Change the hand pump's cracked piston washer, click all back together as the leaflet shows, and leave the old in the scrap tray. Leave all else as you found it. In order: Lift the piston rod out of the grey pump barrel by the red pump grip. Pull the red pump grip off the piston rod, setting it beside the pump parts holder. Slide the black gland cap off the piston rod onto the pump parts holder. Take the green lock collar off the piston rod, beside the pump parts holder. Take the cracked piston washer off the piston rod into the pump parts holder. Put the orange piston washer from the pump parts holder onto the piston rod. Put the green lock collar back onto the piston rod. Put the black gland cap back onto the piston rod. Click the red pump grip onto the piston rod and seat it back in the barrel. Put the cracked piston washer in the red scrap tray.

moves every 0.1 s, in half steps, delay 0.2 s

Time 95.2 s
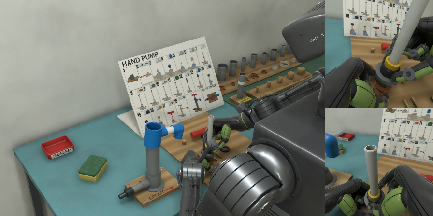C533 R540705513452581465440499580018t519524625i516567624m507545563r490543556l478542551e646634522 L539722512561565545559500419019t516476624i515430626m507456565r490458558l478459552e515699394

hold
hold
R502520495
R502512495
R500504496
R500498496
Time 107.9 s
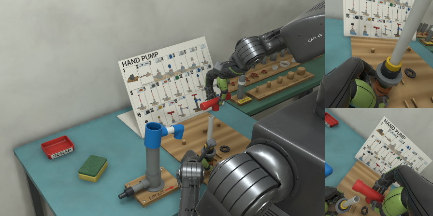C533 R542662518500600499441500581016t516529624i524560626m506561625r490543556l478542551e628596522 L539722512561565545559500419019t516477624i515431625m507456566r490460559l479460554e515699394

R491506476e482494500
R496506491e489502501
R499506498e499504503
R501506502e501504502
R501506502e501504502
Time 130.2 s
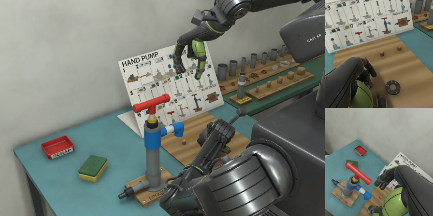C533 R518620485496599488429506570043t515518624i524575626m507575625r490540566l479540559e609570504 L551718531538589527559499420029t516483607i516423608m506457574r490460566l478461560e513681429

L508506503e500492509
L517518512e502484519
L524526517e510480526
L527528518e517480527
L522524514e517484523
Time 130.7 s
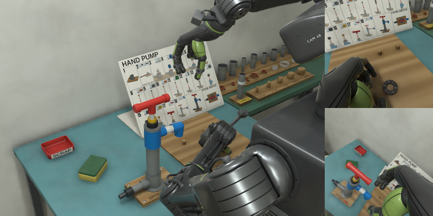C533 R518620485496599488429506570043t515518624i524575626m507575625r490540566l479540559e609570504 L555722534538589527559499419029t516483607i516423608m506457574r490460566l478461560e514678432

L515516508e511488515
L505508502
Lt500501500
hold
hold
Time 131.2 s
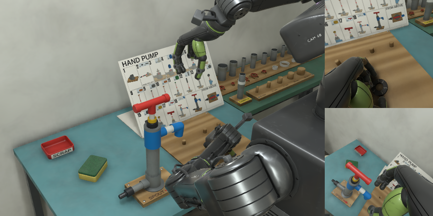C533 R518620485496599488429505570043t515518624i524575626m507575625r490540566l479540559e609570504 L558725536538589527559500419029t516483607i516423608m506457574r490460566l478461560e516676436

L501500497t500496500i500505500
hold
Li501505500
Lt501496500i501505500
Lt500497500i500505500
Lt500497500i500505500
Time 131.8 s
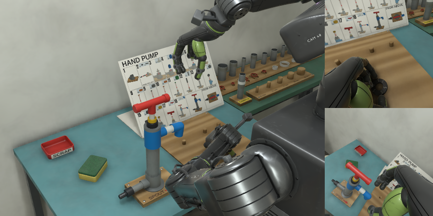C533 R518620485496599488429506570043t515518624i524575626m507575625r490540566l479540559e609570504 L558726536538589527559499419023t516480607i517428608m506457574r490460566l478461560e517676436

Li501505500
Lt499501499i500502499
Lt499498499i500503498m500500498r500500498l501500498
Li500503498m500500497r500500497
L499496498t500495499i501505499m500500497l501500497
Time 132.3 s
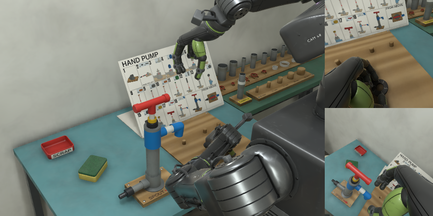C533 R518620485496599488429506570043t515518624i524575626m507575625r490540566l479540559e609570504 L558726536538589527559499420020t517479606i517432608m506457574r490460566l479461559e517676436

L499482498m500500497r500500497e487488506
L499464498i501506498m500500497r500500497l500500498e475474512
L498456492t500498499i501505498m500500497r500500497l500500498e469472510
L495456480m500500497l500500498e467480500
L485462459m500499498r500499498l500499498e455496480
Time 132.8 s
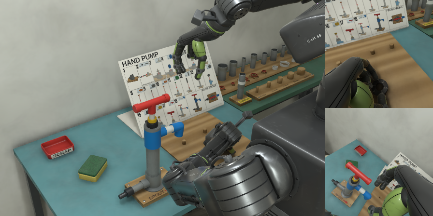C533 R518620485496599488429506570043t515518624i524575626m507575625r490540566l479540559e609570504 L558720536537589527559500420019t517478607i517431608m506457569r490460561l479461555e512672437

L474468437e443508463
L465474417t500497498e432514446
L461476404i501506498m500500498r499499499l500499499e429512434
L459478400t500496498i501507498r499499498l500499498e430508427
L460478397t500495498i501508497m500500497e435504425
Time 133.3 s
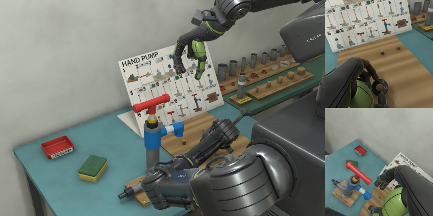C533 R518621485496599488429506570043t515518624i524575626m507575625r490540566l479540559e609570504 L551712521537589528560500420019t517478607i517431608m506456567r490459559l479460554e496674426

L460478397r500499498e438498421
L458478398m500499498e442494417
L456480399r500499499l500500499e445488413
L453480403r500499499e447482408
L448480405e449472402
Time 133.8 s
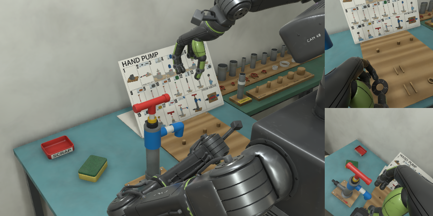C533 R518620485496599488429506570043t515518624i524575626m507575625r490540566l479540559e609570504 L539707494537588528560500420019t517478607i517431608m506455563r490458557l478459552e479673404

L443480408e453462396
L438480412e456452390
L432480417e463440385
L425482423e473428382
L421482427i501507497e483418382
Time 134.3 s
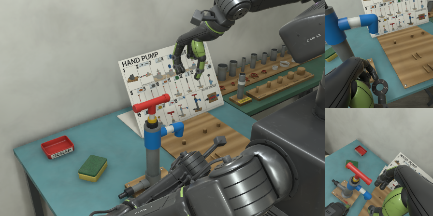C533 R518621484496599488429506570043t515518624i524575626m507575625r490540566l479540559e609570504 L522701469538588528560500420020t517478607i517431608m506455563r490457556l478459551e466662375

L419482432t500496498e495414387
L416484436t499498498i500505498m500500501l501500501e506414393
L416486440m500501502r500501502e516418408
L423484446m500501503l501501502
L440486458i501505498r500501502
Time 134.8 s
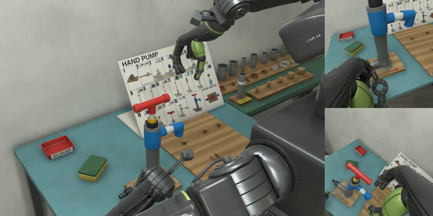C533 R518621484496599488429506570043t515518624i524575626m507575625r490540566l479540559e609570504 L499697450538589527559500420020t517478607i517431608m506455563r490457556l478459551e466639346

L459492471
L480496485
L496498495501500502500
L503498501
hold
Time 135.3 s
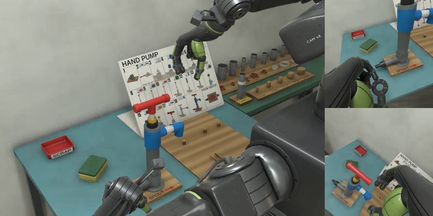C533 R518620484496599488429506570043t515518624i524575626m507575625r490540566l479540559e609570504 L486695442538588528559500419019t517478607i517431608m506456566r490458558l479460553e469630337

hold
hold
L504498500m500500501r500500501l500500501
L507498501
L507498501
hold
